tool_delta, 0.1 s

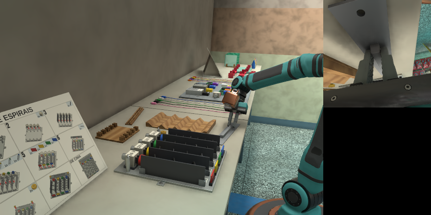R 365 476 1379, -28 81 -52, 88 0 -48, 15. Base. Camera 1348, 1 27 96, 100 -2 0

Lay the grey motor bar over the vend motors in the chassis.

R500500500500500500485 B500500500
